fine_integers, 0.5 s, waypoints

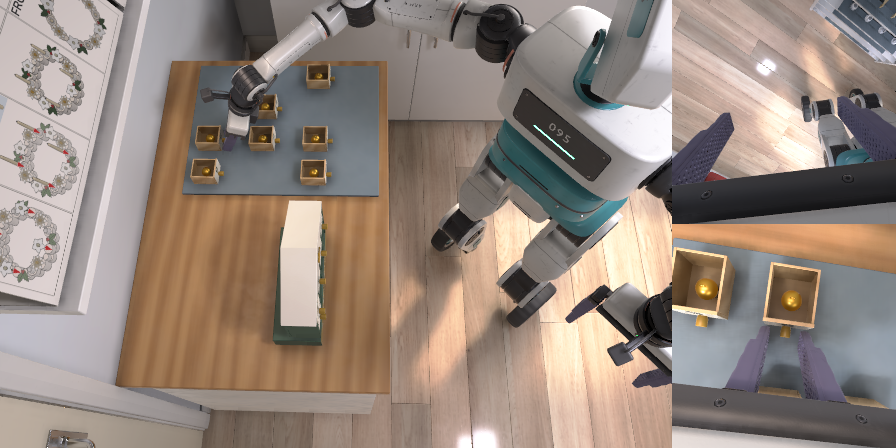R 550 -619 875, 28 -25 -93, -67 -74 0, 36. L 376 315 1184, 0 0 -100, 0 -100 0, 128. Base. Camera 801 175 2126, -23 -31 -92, -76 65 -3
54964,-61915,87522,27556,-10603,5371,3560,37636,31482,118351,-31416,-25,-9,12800,0,0,0

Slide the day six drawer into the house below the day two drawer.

54957,-61926,87543,27551,-10608,5383,0,37650,31475,118362,-31416,-26,-12,12800,-1,-2,1
